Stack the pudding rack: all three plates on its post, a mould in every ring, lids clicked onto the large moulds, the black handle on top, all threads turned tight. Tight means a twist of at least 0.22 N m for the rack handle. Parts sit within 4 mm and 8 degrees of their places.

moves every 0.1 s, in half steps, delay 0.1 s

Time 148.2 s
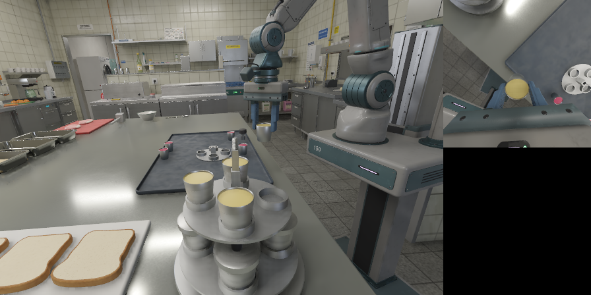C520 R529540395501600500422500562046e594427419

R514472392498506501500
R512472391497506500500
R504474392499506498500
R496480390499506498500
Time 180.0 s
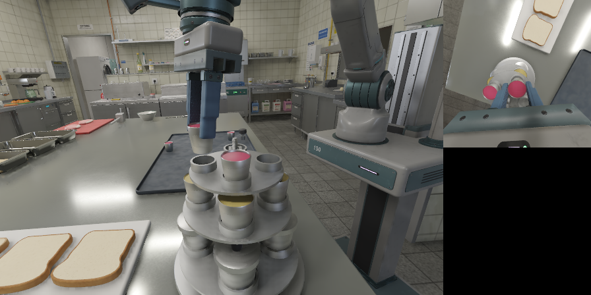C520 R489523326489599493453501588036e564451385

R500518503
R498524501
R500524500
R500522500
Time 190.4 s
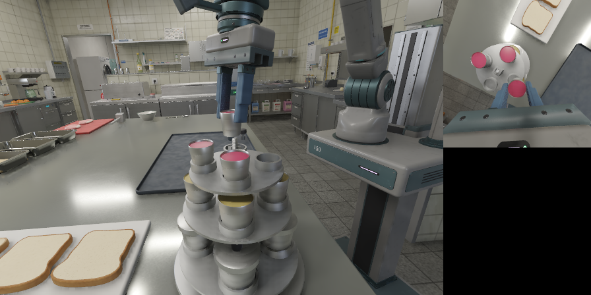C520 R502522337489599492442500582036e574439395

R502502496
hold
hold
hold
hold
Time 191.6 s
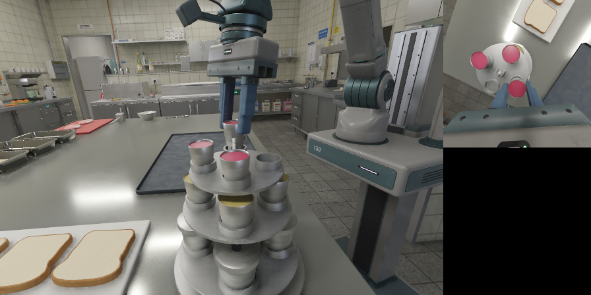C520 R502526337489599492442500582036e573440395

R501520502
hold
R500502500
hold
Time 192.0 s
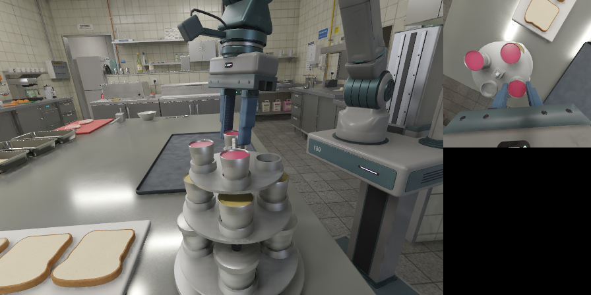C520 R502529337489599492442500582036e573440394

R500500500
R500500500500500500517
hold
hold
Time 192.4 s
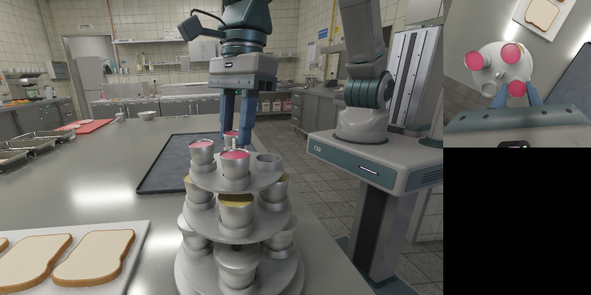C520 R502529337489599492442500582053e573441394

hold
R501496502
R501474504
R501452512
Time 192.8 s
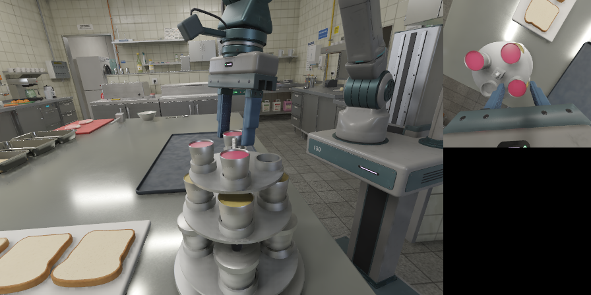C520 R502529337489599492442500582053e573440394

R500446539500502500500
R501458568502504499500
R502486594502506496500
R503512605502508496500
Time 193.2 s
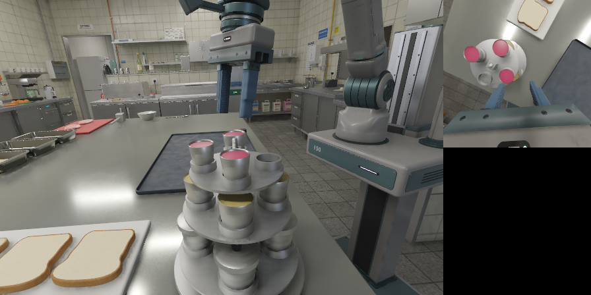C520 R503519350490599493444500583053e578435402

R504528613500508497500
R505530611502506499500
R505530611502506499500
R504530610502508496500
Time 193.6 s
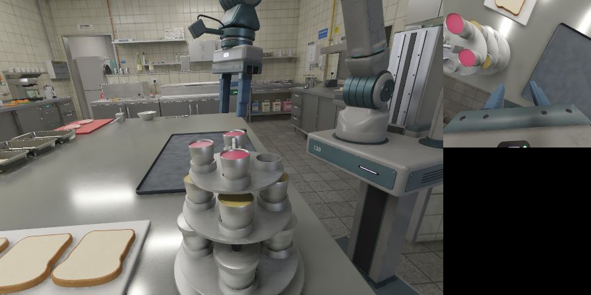C520 R504525373491599494448500586053e582431411

R502530611502508496500
R504530610502508496500
R505530611500508497500
R505530611502506499500
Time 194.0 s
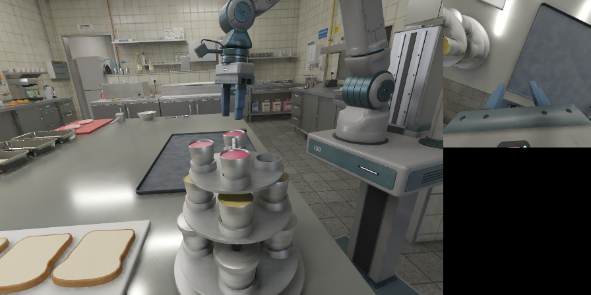C520 R505532396493600495453501589053e584430417

R505530611503506498500
R504530610503508498500
R504530610502508496500
R504530613500506497500
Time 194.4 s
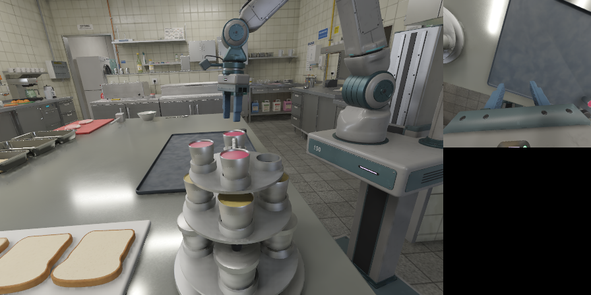C520 R506537416494600496457501590053e583430421

R504530613502506499500
R505532611503508498500
R504530610503508498500
R504530610502508496500
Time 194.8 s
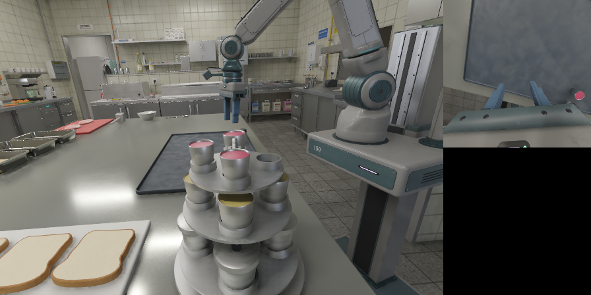C520 R507544440496600497462501593053e579431427

R505530611500508497500
R505530611502506499500
R505530611502506499500
R504530610503508498500
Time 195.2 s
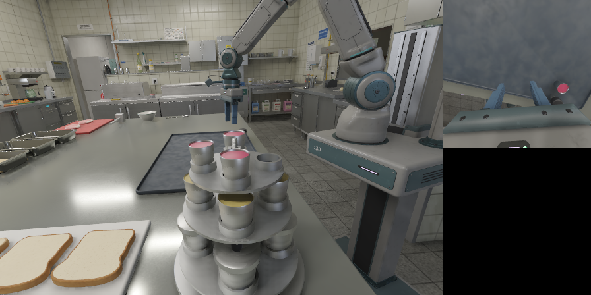C520 R508551466498600498467501594053e571436437

R504530610503508498500
R504530610503508498500
R506532609500508497500
R504536600500506497500
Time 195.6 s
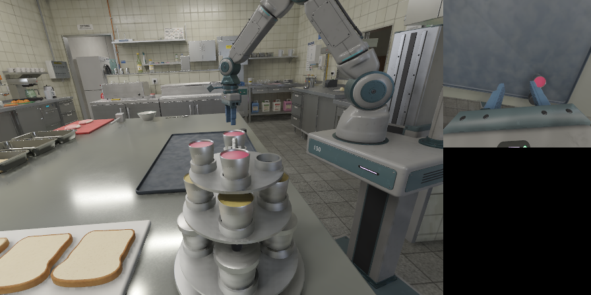C520 R509557486499600499472500596053e566441445

R504542575502504499500
R503542549
R502528523
hold
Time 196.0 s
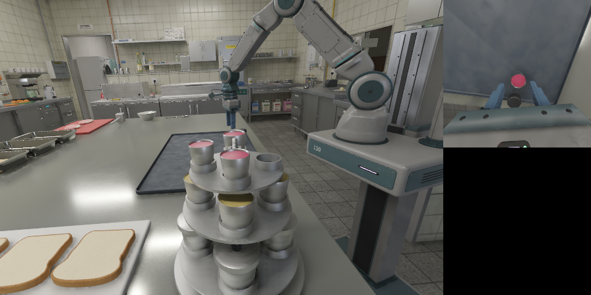C520 R510565501500600499475501597053e559449456

hold
hold
hold
hold
R499516498500502500500
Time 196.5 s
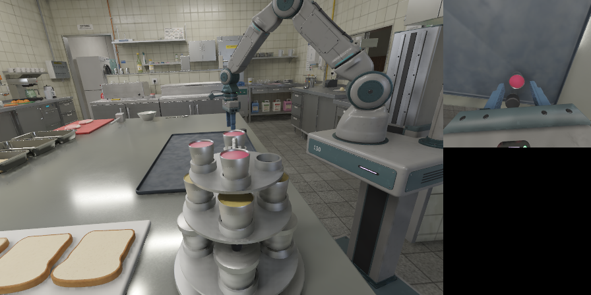C520 R510565501500600500475500597053e559449456

R499532498
R499538498
R498532501
R500524500
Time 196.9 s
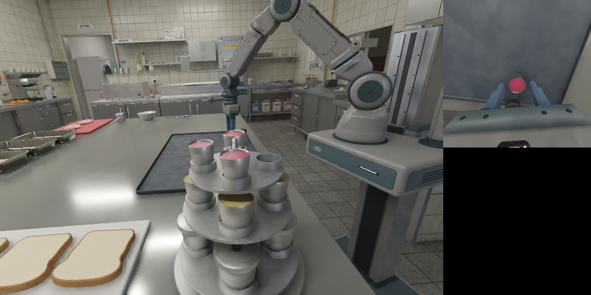C520 R510571500500600500475500597053e556452458

R500516500
R500508500
hold
hold
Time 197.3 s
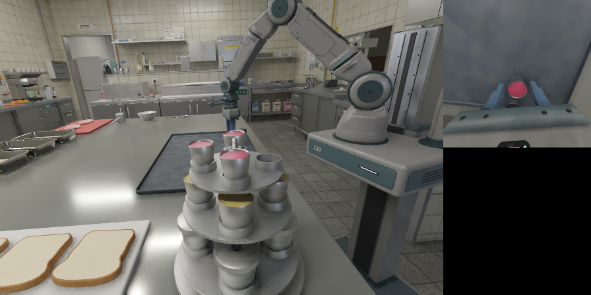C520 R510574500500600500475500597053e555453458

hold
R500500500500500500460
R500500500500500500460
R500500500500500500460
hold
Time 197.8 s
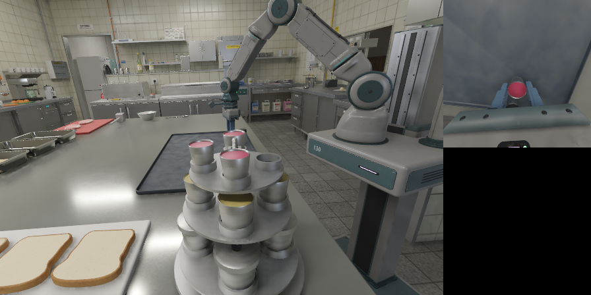C520 R510575500500600500475500597036e555453458

R502488496
R501466487
R500448466
R501444436500498500500e524460444
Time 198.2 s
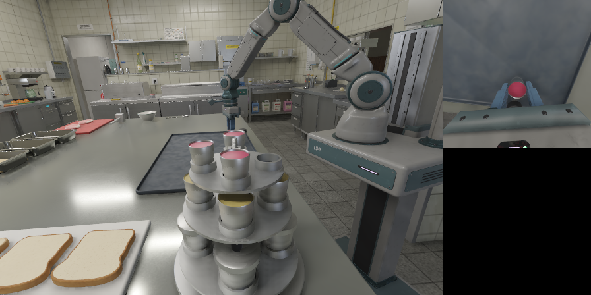C520 R510569497500600500476500597036e558449455

R502452413e526458436
R502460398
R504464394499498498500
R504466394
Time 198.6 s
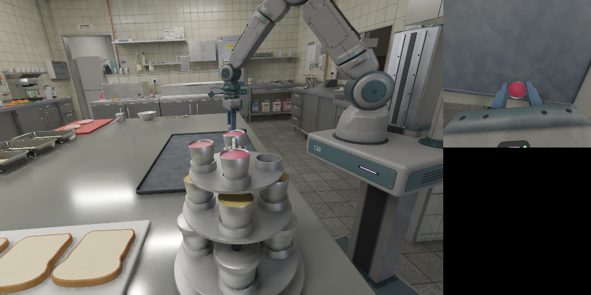C520 R510561480500600500474500597036e562443445

R504466394499498498500
R504468394500498500500
R503468393500498500500
R501466394
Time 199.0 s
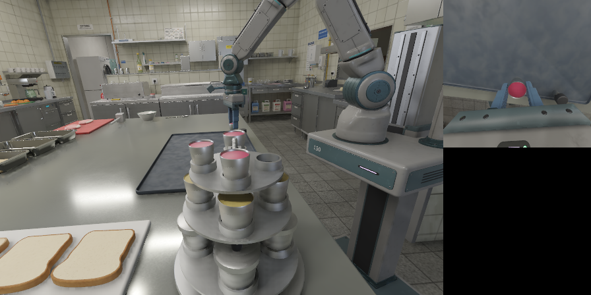C520 R511553455500600500473500596036e572435431

R502466396499498498500
R504466394
R504466394498498501500
R503466393498498501500
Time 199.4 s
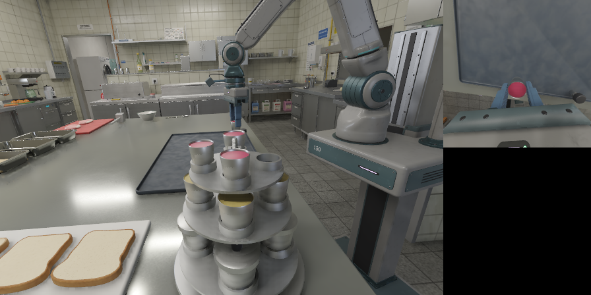C520 R511545433500600500472500596036e579431424

R504468394
R501468394499498498500
R502466396
R504466394500498500500
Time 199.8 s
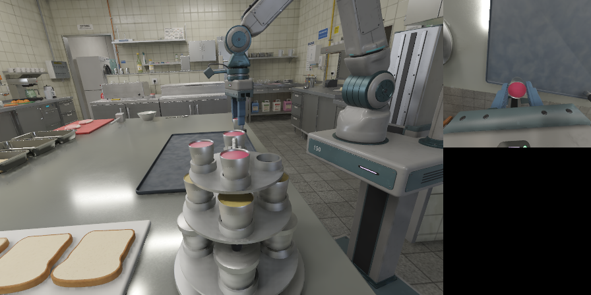C520 R512539411501600500471500596036e584430418

R504466394498498501500
R504466394
R502466396499498498500
R501468394
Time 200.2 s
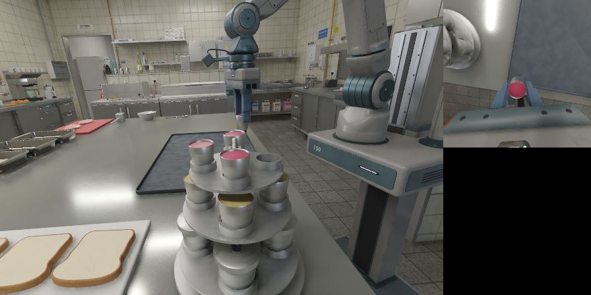C520 R512532392500600500470500595036e585430414

R501468394500498500500
R504468394
R505466396498498501500
R504466394
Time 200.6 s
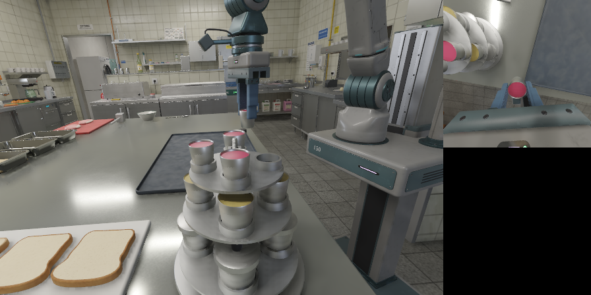C520 R512525370501600500469500595036e584431408

R502466396
R502466396500498500500
R504468394
R504468394499498498500
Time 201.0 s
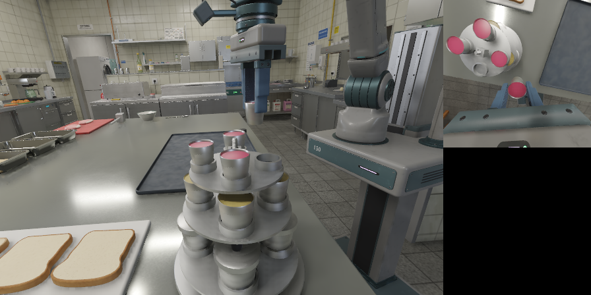C520 R513517345500600500467500594036e580436397

R504480402
R503498414498498501500
R501522436
R501542463
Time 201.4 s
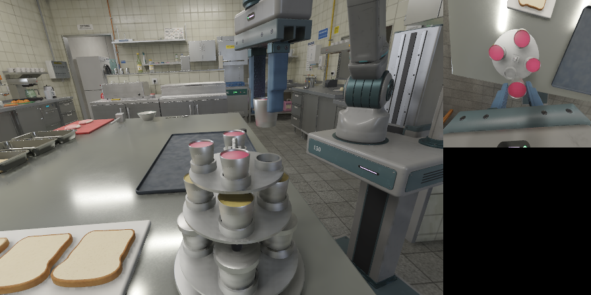C520 R513517327500600500466500594036e575442387

R498544484
R499524496
hold
hold
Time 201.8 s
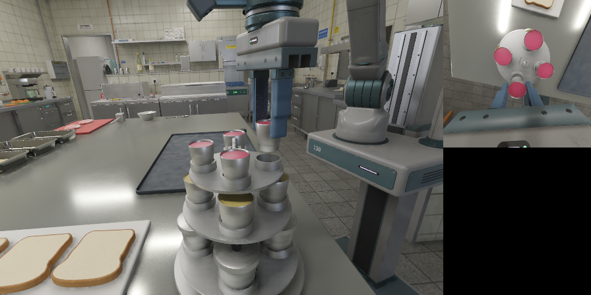C520 R513523324500600500466500594036e574444385

hold
R498508501
R498518501
R498524501
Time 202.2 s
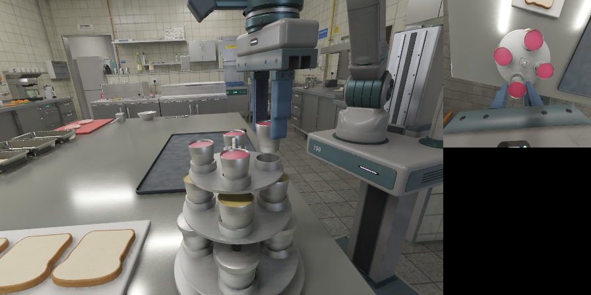C520 R513524324500600500466500594036e574444385

R501522502
R501520502
R500516500
R500510500
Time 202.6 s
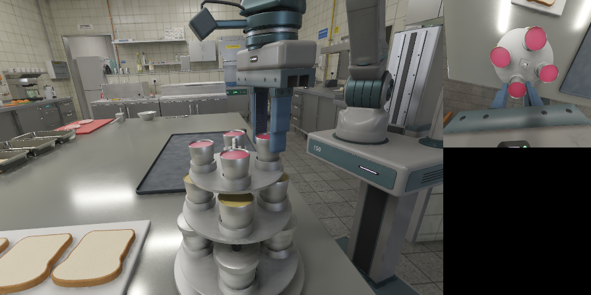C520 R513529324500600500466500594036e573445384

R500504500
hold
hold
R500500500500500500518
hold
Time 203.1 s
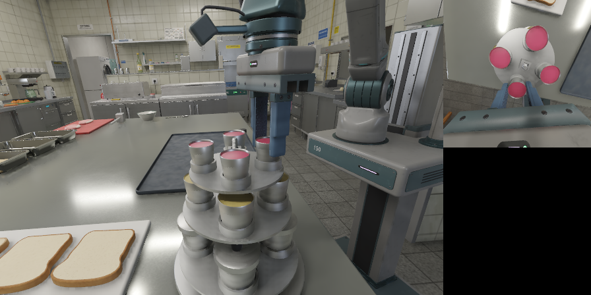C520 R513529324500600500466500594039e573445384

hold
hold
R500486500
R500462500
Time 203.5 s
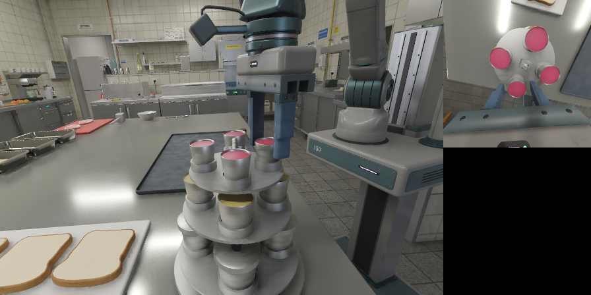C520 R513529324500600500466500594054e573445384

R500438507
R502422516
R502432540
R504462571
